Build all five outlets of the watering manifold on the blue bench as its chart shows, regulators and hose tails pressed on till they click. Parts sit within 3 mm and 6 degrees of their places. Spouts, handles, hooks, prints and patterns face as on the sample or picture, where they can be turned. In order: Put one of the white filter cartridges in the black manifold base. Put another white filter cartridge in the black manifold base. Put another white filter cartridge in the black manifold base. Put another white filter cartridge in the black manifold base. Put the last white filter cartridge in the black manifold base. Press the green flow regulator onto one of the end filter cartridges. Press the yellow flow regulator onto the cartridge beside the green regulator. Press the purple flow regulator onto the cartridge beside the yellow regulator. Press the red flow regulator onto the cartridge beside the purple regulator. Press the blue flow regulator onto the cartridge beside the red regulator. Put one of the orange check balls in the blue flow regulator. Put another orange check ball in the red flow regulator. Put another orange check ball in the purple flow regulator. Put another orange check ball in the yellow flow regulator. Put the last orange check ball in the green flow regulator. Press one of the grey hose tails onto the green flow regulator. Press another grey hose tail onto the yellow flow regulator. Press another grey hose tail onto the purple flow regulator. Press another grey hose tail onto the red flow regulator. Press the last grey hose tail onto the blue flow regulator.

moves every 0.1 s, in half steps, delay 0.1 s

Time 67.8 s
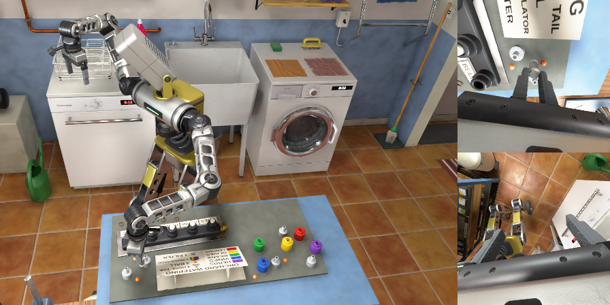C540 R357726626500600500425500567110e377692692 L443798460500600500484500401018e502751500

L453468590502538500500
L452472586502536500500
L458490573500532500500
L470508555500526500500
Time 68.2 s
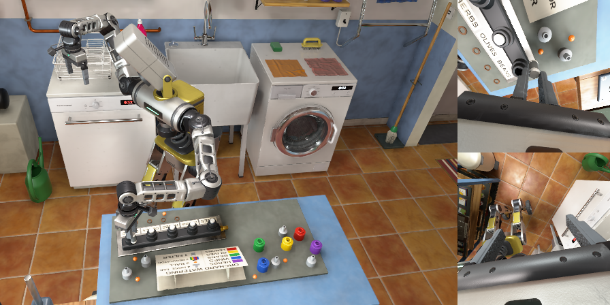C540 R357726626500600500425500567110e377692692 L433792478500600500458500409018e500751500

L484512531502516500500
hold
L500502502
hold
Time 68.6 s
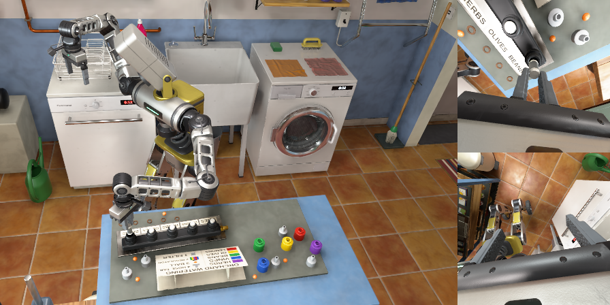C540 R357726626500600500425500567110e377692692 L430794484500600500449500414018e499752500

hold
L498508498
L498516498
L498518500
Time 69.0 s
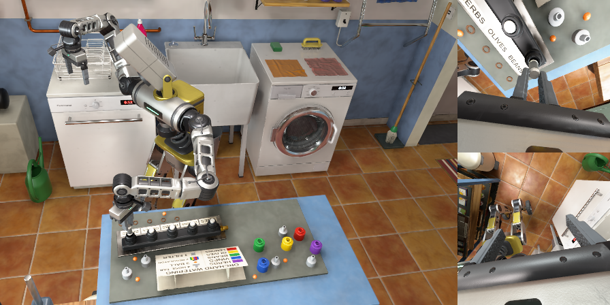C540 R357726626500600500425500567110e377692692 L430795484500600500449500414018e499752500

L500518500
L500522500
L500526500
L500528500
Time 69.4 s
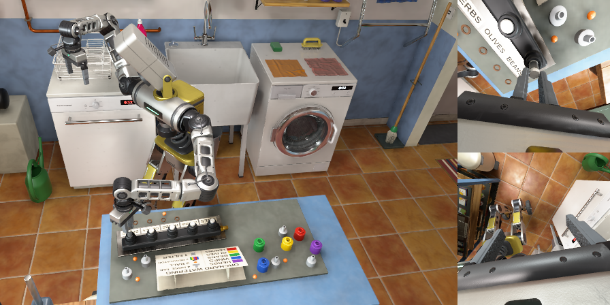C540 R357726626500600500425500567110e377692692 L430800484500600500449500414018e499754500

L500528502
L500522500
L500516500
L500510500
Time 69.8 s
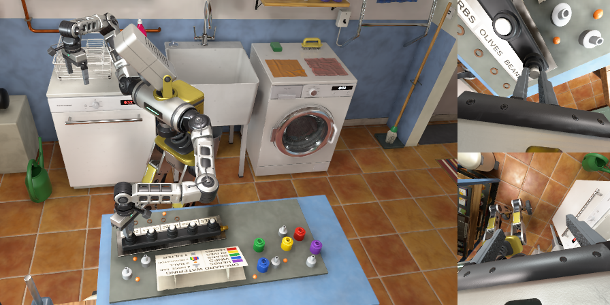C540 R357726626500600500425500567110e377692692 L430805484500600500449500414018e500756500

hold
hold
L500500500500500500523
hold
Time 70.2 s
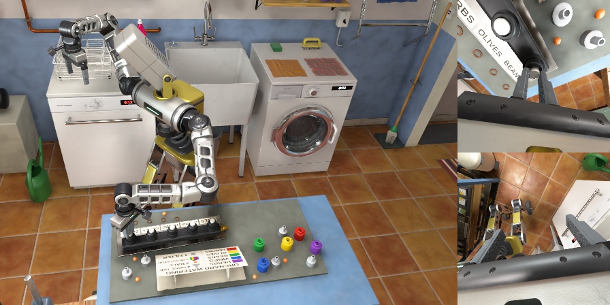C540 R357726626500600500425500567110e377692692 L430805484500600500449500414035e500756500

hold
hold
L502496500
L514480500500502500500
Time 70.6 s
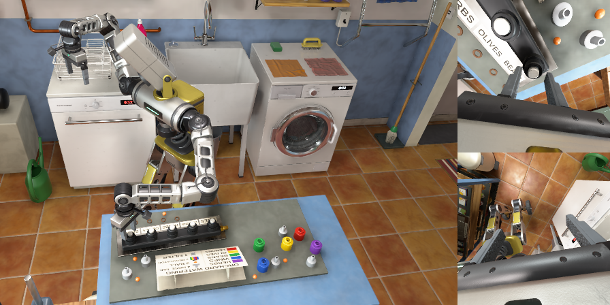C540 R357726626500600500425500567110e377692692 L430805484500600500449500414041e500756500

L535464501500506500500
L565470502500510502500
L593486502500514500500
L606496502500516500500
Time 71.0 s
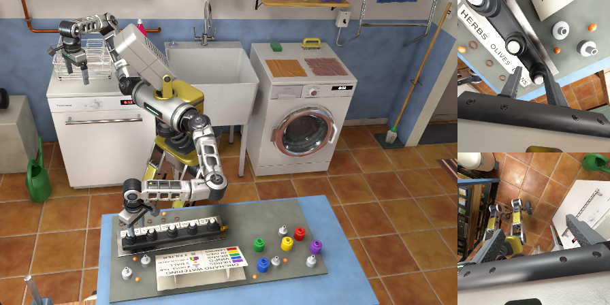C540 R357726626500600500425500567110e377692692 L443800484500600500443500418041e513753503

L608498504500518500500
L608500504500518500500
L608500504502516500500
L607500502502516500500
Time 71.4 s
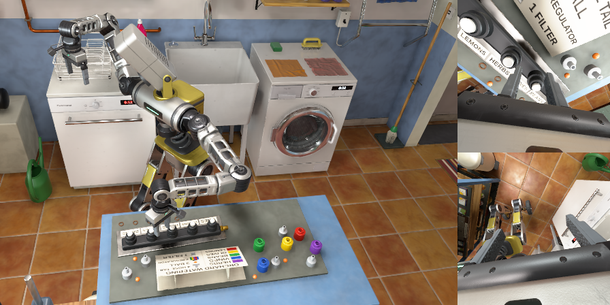C540 R357726626500600500425500567110e377692692 L467799485499600500433500426041e534748512

L606498502500516498500
L606498504500516498500
L608500504500518500500
L608500504502518500500e558470574
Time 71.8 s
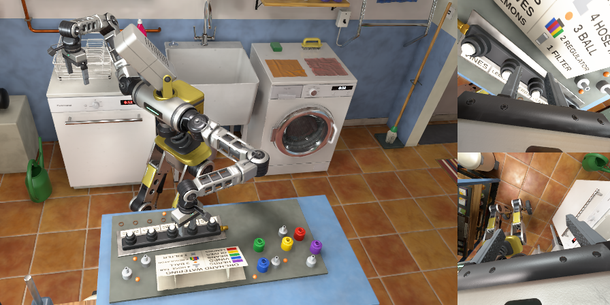C540 R357726626500600500425500567110e377692692 L490799486500600500424499435041e549739527

L607500502500516500500
L607500502500516500500
L608500504500518498500
L607498502500518498500
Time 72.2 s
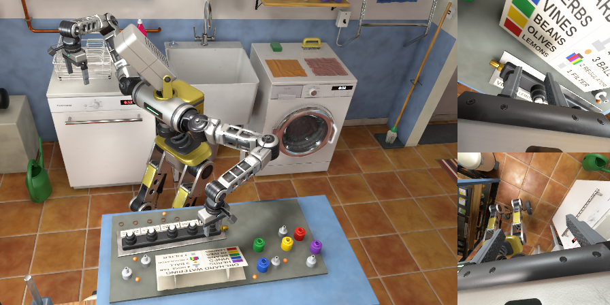C540 R357726626500600500425500567110e377692692 L514799486500600500417499445041e558734542

L607500502502516500500
L607502502500516500500e515490548
L606504504500518498500e512496541
L604510505500518498500e509498533
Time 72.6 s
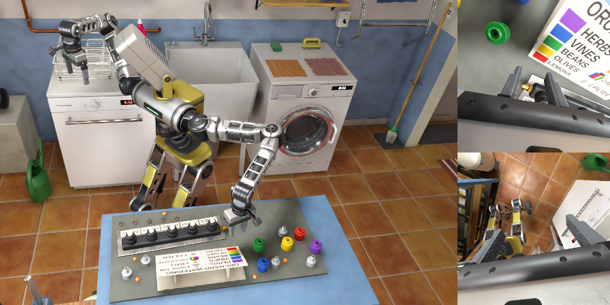C540 R357726626500600500425500567110e377692692 L537799487500600500410500456041e562731553

L599520501500516500500e507506523
L577536501500514500500
L549544501500512498500
L522530501
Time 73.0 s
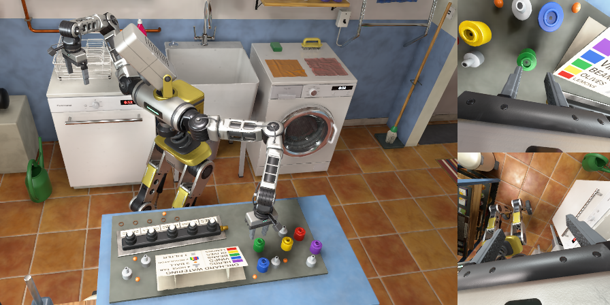C540 R357726626500600500425500567110e377692692 L554806487500600500406500466041e563732556

hold
L500500500500500500500
hold
L500500500
L500502502
L503518504
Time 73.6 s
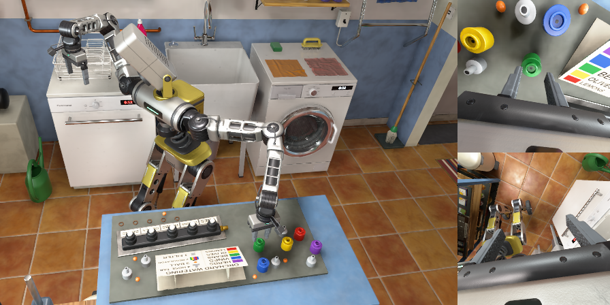C540 R357726626500600500425500567110e377692692 L555808487500600500406500466041e563732556

L503532508
L503524506
L500512502
L500510500
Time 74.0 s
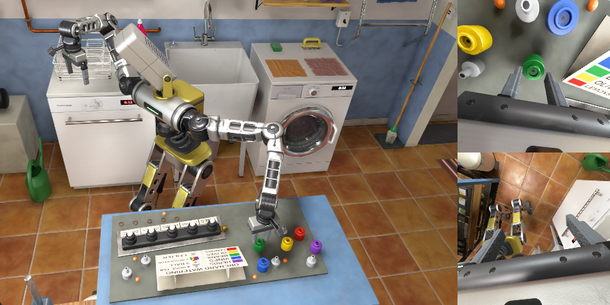C540 R357726626500600500425500567110e377692692 L555812488500600500406500466041e563733556

L500516500
hold
L500504500
hold
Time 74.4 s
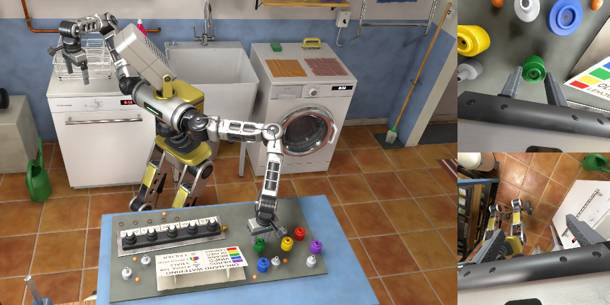C540 R357726626500600500425500567110e377692692 L555815488500600500406500466041e563733555

hold
L500500500500500500460
hold
hold
hold
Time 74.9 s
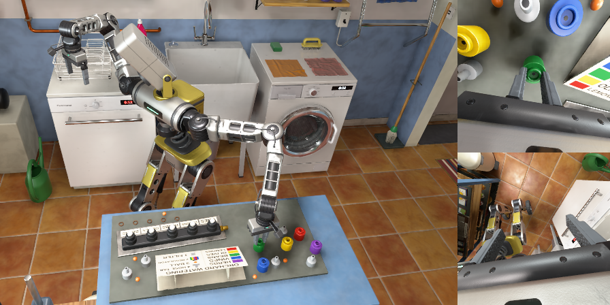C540 R357726626500600500425500567110e377692692 L555815488500600500406500466025e563733555

L496484499
L488458500
L462448500
L425454497e497494494
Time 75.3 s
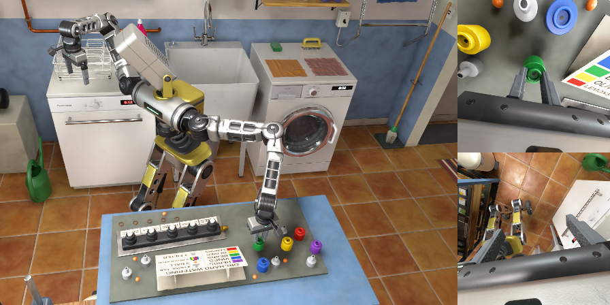C540 R357726626500600500425500567110e377692692 L553809488500600500406500466025e563731556

L400466495e495504481
L392472496
L390474496
L390476496
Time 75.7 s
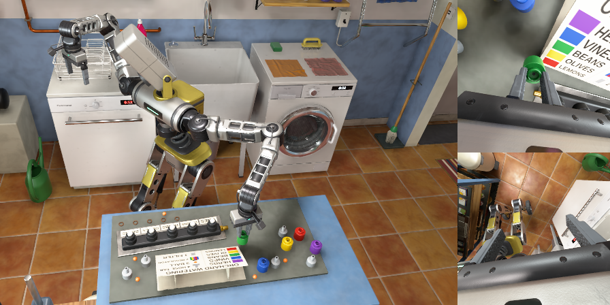C540 R357726626500600500425500567110e377692692 L532802487500600500406500466025e561732550

L390476494
L392474496
L392474496
L392474496
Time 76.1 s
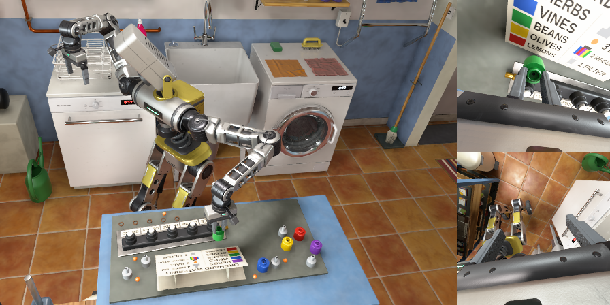C540 R357726626500600500425500567110e377692692 L508796487500600500406500466025e556735537

L390476494
L390476494
L392474496
L392474496
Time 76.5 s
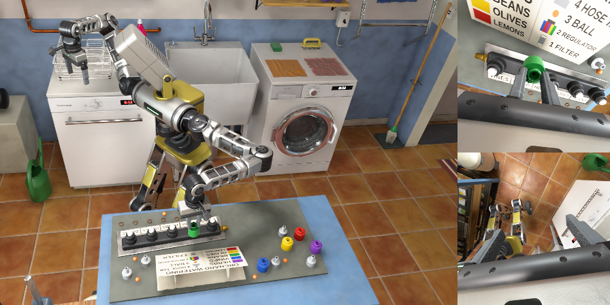C540 R357726626500600500425500567110e377692692 L484791486500600500406500466025e544743521

L392476494e416526428
L390478494
L390480496
L390484496
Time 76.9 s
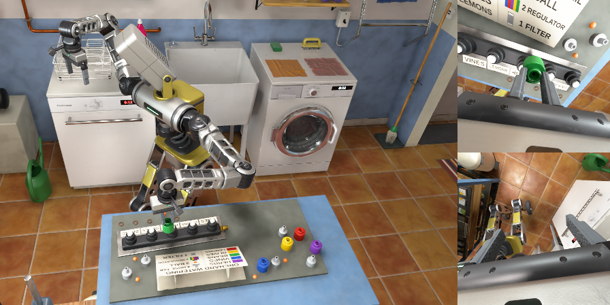C540 R357726626500600500425500567110e377692692 L461785485500600500406500466025e524748507

L390492496
L390506496
L408524495
L437544497
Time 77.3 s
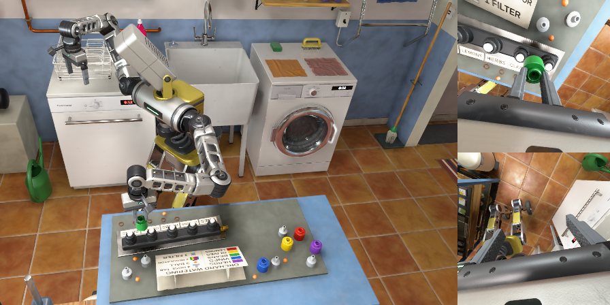C540 R357726626500600500425500567110e377692692 L437785484500600500406501466025e502750500

L467544499
L488524500
hold
hold
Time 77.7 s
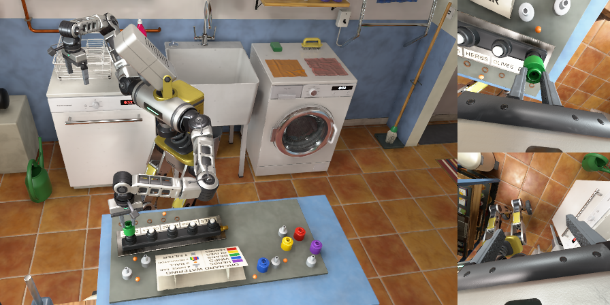C540 R357726626500600500425500567110e377692692 L430792484500600500406500466025e499752500

hold
hold
hold
L502500500
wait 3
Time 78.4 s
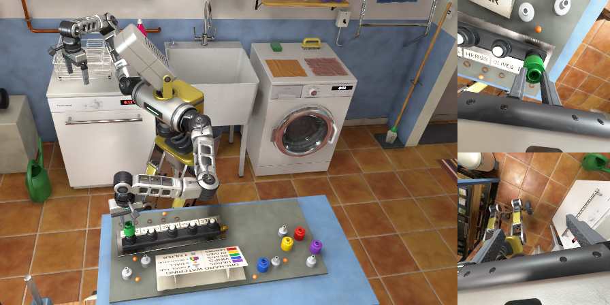C540 R357726626500600500425500567110e377692692 L431792484500600500406500466025e499752500

L500508500
L500516500
L500520500
L500518500
L500520500
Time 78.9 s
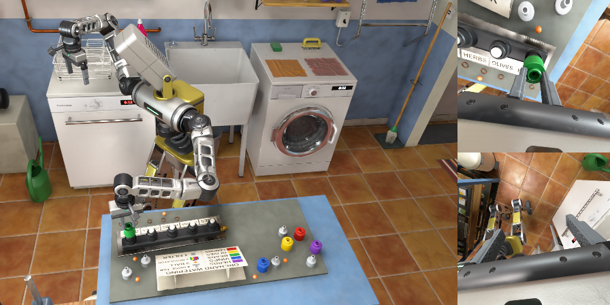C540 R357726626500600500425500567110e377692692 L431795484500600500406500466025e500754500

L500522500
L500522500
L500520500
L500522500
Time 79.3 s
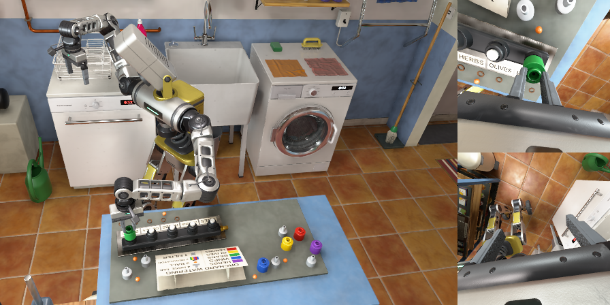C540 R357726626500600500425500567110e377692692 L431800484500600500406500466025e500755500

L500526500
L500534500
L498542500
L498546500
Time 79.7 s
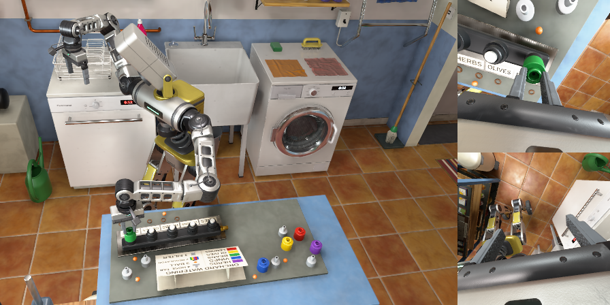C540 R358726626500600500425500567110e377692692 L431801484499600499406499466025e500756501

L498542500
L498522500
L498504500
L498498500
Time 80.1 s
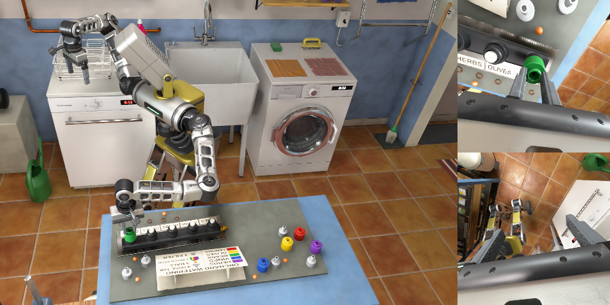C540 R357726626500600500425500567110e377693692 L431801484500600500406500466025e500756500

hold
hold
hold
L498498500500502500516
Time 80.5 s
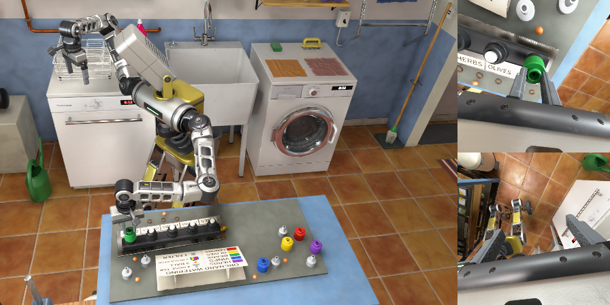C540 R357726626500600500425500567110e377692692 L431801484500600500406500466025e500756500

hold
L498498500500500500500
hold
L502496500
L512476500
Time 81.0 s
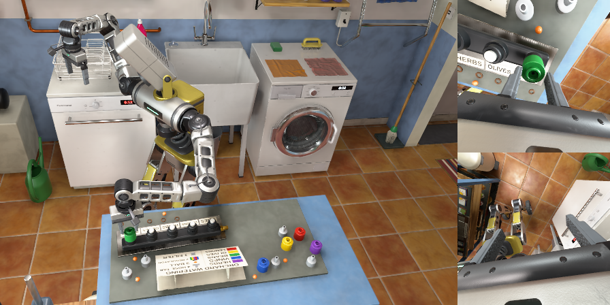C540 R357726626500600500425500567110e377692692 L431800484500600500406500466041e500756500

L529454502500498500500
L561458505500496500500
L592476505500494500500
L608496506502492500500
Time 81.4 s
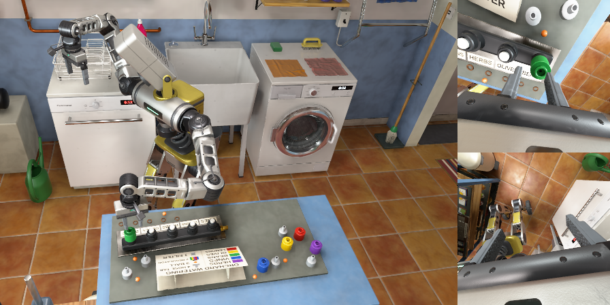C540 R357726626500600500425500567110e377692692 L440793485500600500407500464041e512752502

L612504506502492500500
L610508506500492500500
L610508506500492500500
L610508506500492500500
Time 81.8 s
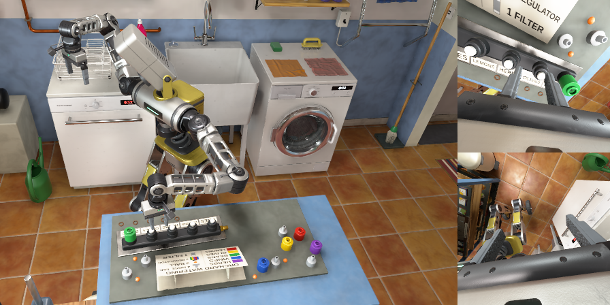C540 R357726626500600500425500567110e377692692 L464793486499600500409499459041e534747513

L610508506500494498500
L610510506502494498500
L610510506502492500500
L610508506500492500500e554464577
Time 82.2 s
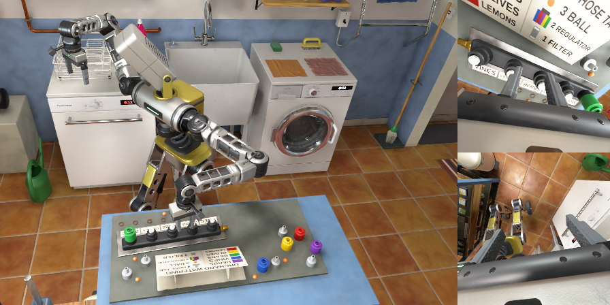C540 R357726626500600500425500567110e377692692 L488795487500600500411500454041e550738528

L612508506500492500500e546470578
L610508506500492500500e537470575
L612508506500492498500e528474569
L610508506500492498500e524480565
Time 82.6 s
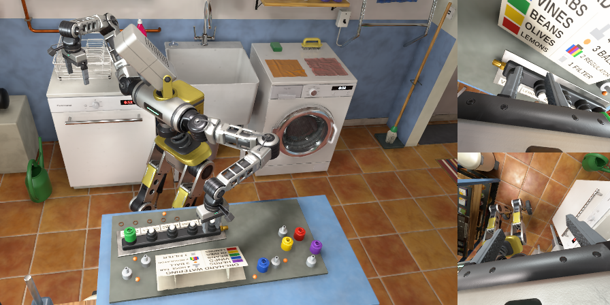C540 R357726626500600500425500567110e377692692 L513797488500600500414500449041e559732545

L610508506500492500500
L610508504500494500500
L610508506500494500500
L610508506500492498500
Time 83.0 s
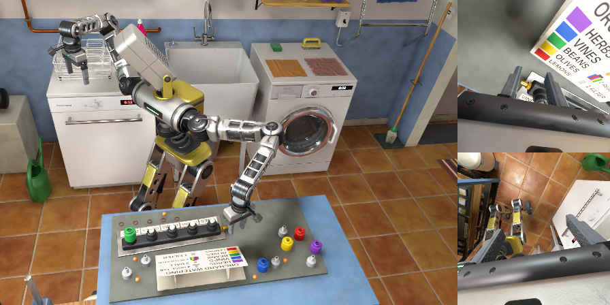C540 R357726626500600500425500567110e377692692 L537799489499600500417499444041e562729556

L610508506500492498500e506502525
L610508506500492500500e505508519
L610508506500492500500e504508512
L610510504500492498500e503510504
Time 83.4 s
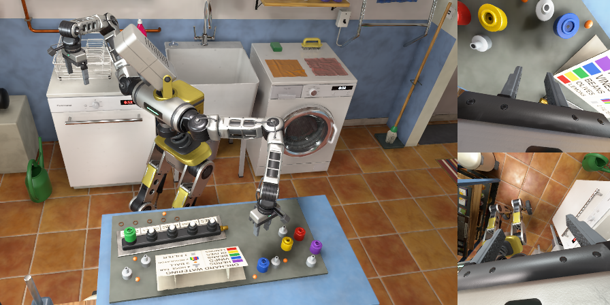C540 R357726626500600500425500567110e377692692 L561801490499600500420499439041e563730561

L606516504502494498500e501516494
L583528504500494500500
L557536502500494500500
L531524502
